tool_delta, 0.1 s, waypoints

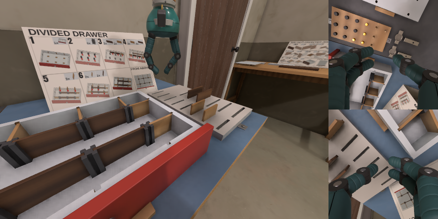R -9 64 373, -5 100 0, -100 -5 -1, 16, tips 0 -17 145, 12 16 146, -12 16 147. L -460 -45 -29, 1 100 0, -81 0 58, 31, tips 0 25 145, 12 -23 147, -12 -23 147. Base. Head -30 30. Camera 190, 0 50 87, 100 0 0

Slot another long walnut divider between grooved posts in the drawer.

R481465493501499518499t500501500i500499500m500499500 L500501501500500500501t500501500i500499500m500499500 B500500500 E500500
